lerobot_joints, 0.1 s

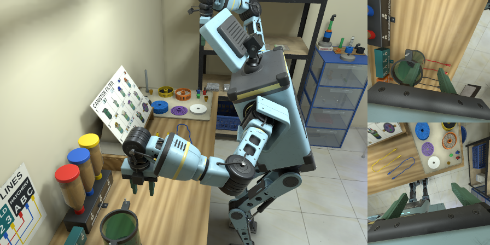R joints 12 141 54 97 -35 105 -133, 356 -245 484, 0 0 -100, 0 -100 0, 110. L joints 136 82 -90 81 91 -110 -86, 421 609 253, 0 -2 -100, -100 -8 0, 46. Torso joints 416. Base. Camera 155 1204 977, 17 -80 -57, -98 -21 0
{"right_j1.pos": 11.6, "right_j2.pos": 140.6, "right_j3.pos": 54.2, "right_j4.pos": 97.3, "right_j5.pos": -35.2, "right_j6.pos": 104.9, "right_j7.pos": -133.3, "right_grip.pos": 100, "left_j1.pos": 136.1, "left_j2.pos": 81.8, "left_j3.pos": -90.2, "left_j4.pos": 80.8, "left_j5.pos": 90.6, "left_j6.pos": -110.1, "left_j7.pos": -85.9, "left_grip.pos": 42, "t1.pos": 416.1, "forward.pos": 0.0, "left.pos": 0.0, "turn_left.pos": 0.0}

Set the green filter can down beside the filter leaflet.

{"right_j1.pos": 11.6, "right_j2.pos": 140.6, "right_j3.pos": 54.2, "right_j4.pos": 97.3, "right_j5.pos": -35.2, "right_j6.pos": 105.0, "right_j7.pos": -133.4, "right_grip.pos": 100, "left_j1.pos": 133.7, "left_j2.pos": 80.8, "left_j3.pos": -89.8, "left_j4.pos": 69.7, "left_j5.pos": 87.0, "left_j6.pos": -107.6, "left_j7.pos": -103.2, "left_grip.pos": 42, "t1.pos": 416.0, "forward.pos": -0.2, "left.pos": -0.1, "turn_left.pos": 0.0}
